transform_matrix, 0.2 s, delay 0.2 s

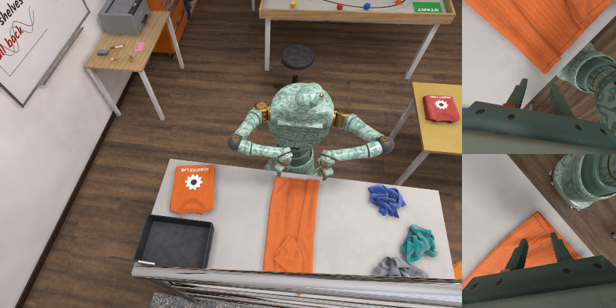R 405 -77 109, 3 -3 -100, -86 52 -4, 46. L 414 162 148, 0 1 -100, -89 -45 0, 46. Base. Camera 1308 -83 1766, -51 -17 -85, -18 98 -9
right matrix: -0.516 -0.856 0.029 0.405 -0.857 0.515 -0.025 -0.077 0.007 -0.038 -0.999 0.109; gripper: 0.046
left matrix: 0.451 -0.892 -0.002 0.414 -0.892 -0.451 0.006 0.162 -0.006 -0.001 -1.000 0.148; gripper: 0.046
base: 0.000 0.000 0.000

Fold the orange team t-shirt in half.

right matrix: -0.227 -0.974 0.023 0.407 -0.974 0.227 -0.003 -0.090 -0.003 -0.023 -1.000 0.112
left matrix: 0.199 -0.980 0.000 0.410 -0.980 -0.199 0.006 0.157 -0.006 -0.001 -1.000 0.130
